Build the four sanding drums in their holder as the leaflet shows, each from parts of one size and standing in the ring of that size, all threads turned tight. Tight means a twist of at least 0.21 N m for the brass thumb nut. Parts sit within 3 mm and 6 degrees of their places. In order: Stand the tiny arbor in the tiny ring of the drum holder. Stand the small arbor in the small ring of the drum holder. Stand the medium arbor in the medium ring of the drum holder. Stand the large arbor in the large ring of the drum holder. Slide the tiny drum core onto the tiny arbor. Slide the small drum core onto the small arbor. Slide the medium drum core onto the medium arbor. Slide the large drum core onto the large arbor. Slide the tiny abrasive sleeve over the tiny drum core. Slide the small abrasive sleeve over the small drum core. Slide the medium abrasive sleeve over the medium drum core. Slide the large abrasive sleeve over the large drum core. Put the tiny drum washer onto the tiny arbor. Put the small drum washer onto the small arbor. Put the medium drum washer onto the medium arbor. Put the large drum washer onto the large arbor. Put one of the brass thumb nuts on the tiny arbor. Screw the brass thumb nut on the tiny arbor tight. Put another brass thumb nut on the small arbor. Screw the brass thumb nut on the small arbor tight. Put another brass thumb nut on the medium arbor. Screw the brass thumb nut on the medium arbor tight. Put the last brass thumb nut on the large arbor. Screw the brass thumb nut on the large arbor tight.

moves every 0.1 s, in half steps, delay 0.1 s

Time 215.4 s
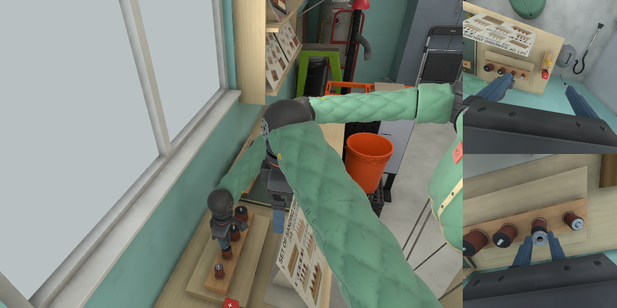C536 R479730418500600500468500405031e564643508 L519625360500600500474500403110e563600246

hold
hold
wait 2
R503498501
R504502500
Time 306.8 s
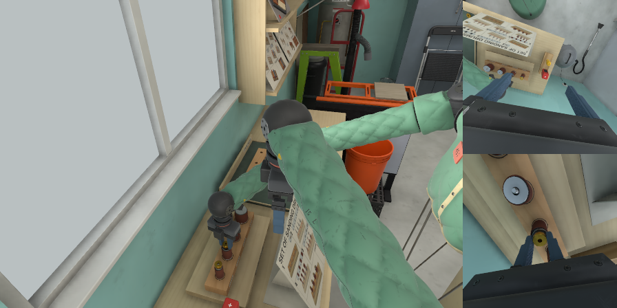C536 R479733418501600500586499450027e575680502 L519625359500600500474500403110e563600246

hold
hold
hold
R503496501500498500500
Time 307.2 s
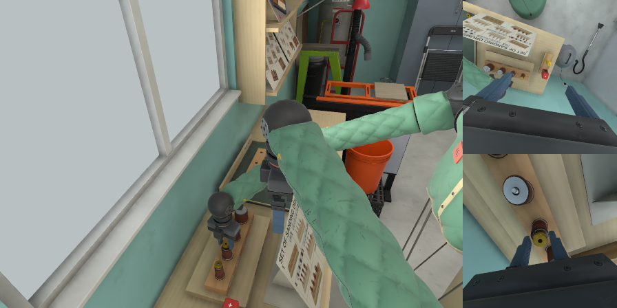C536 R479734418501600500586499450037e575680502 L519625360500600500474500403110e563600246

R503496501500466500500
R504496500500422500500
R503494503501396502500
R503496501498390501500
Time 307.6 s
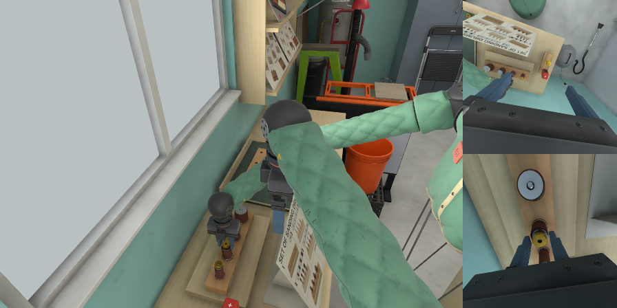C536 R479734418501600500599499486037e574678503 L519625359500600500474500403110e563600246

R503496501500390500500
R502496504500390500500
R502496504500388500500
R503496501500392500500
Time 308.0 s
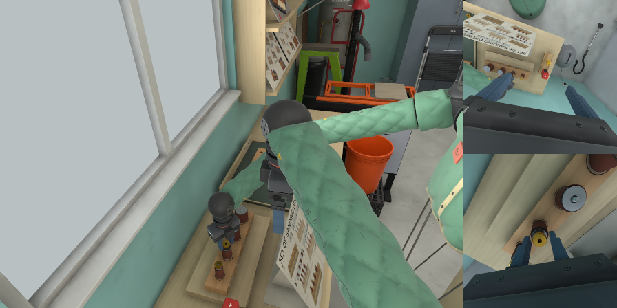C536 R479734418500600501576499565037e572670505 L519625359500600500474500403110e563600246

R504496500500390500500
R503496501498388501500
R503496501497390499500
R503494501500388500500
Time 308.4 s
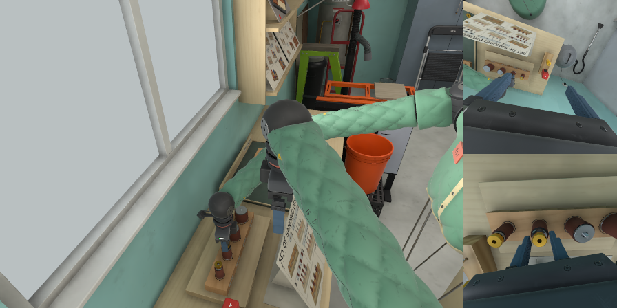C536 R479734418500600500502500600037e570664507 L519625359500600500474500403110e563600246

R503496501500390500500
R503496501500390500500
R503496501500390500500
R503496501500390500500
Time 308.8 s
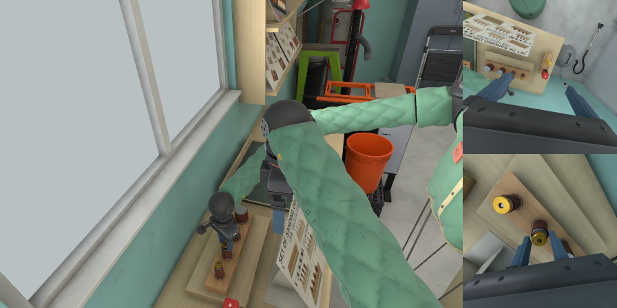C536 R479734418500600501427499568037e568659508 L519625359500600500474500403110e563600246

R503496501500390500500
R503496501498390501500e494498485
R503496501500390500500
R503498503500392500500
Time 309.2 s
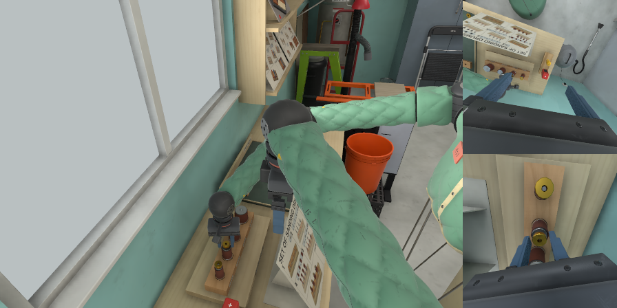C536 R479734418499600500400499491037e567655508 L519625359500600500474500403110e563600246

R503496501500390500500
R503496501500394500500
R504496500500394500500
R503496501500396500500
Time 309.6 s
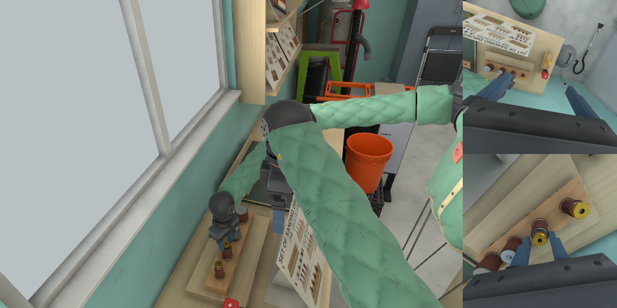C536 R479734418500600500439500421037e566652508 L519625359500600500474500403110e563600246

R503496501500396500500
R503496501500396500500
R503496501500396500500
R503498501500400500463
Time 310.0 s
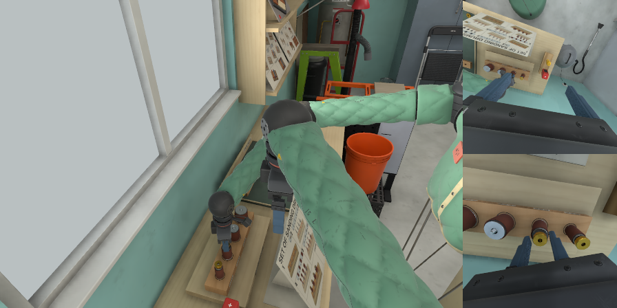C536 R479733418500600499514500401037e565649508 L519625359500600500474500403110e563600246

R503498503500440500500
R503496503500478500500
hold
hold
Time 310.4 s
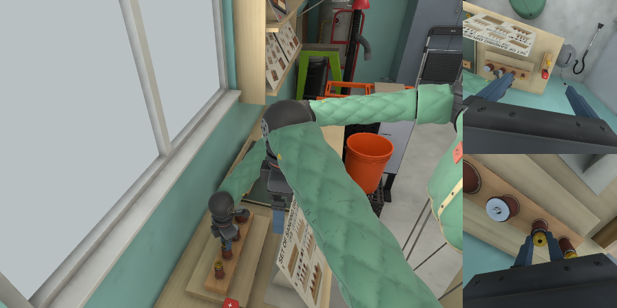C536 R479734418500600500550500413027e565647508 L519625359500600500474500403110e563600246

hold
R503496501500508500500
R503496501500546500500
R503496501500586500500
R503496501500602500500
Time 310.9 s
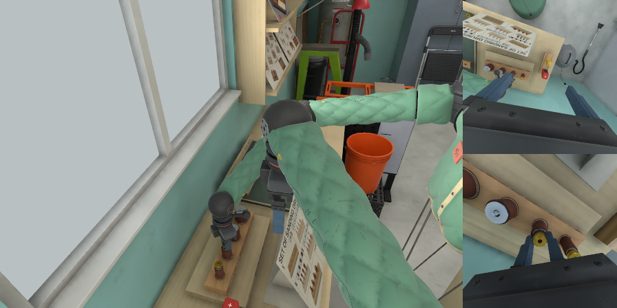C536 R479734418500600500537500407027e565647508 L519625359500600500474500403110e563600246

R503496501500606500500
R503496501498608501500
R503496501499606503500
R503496501501606502500
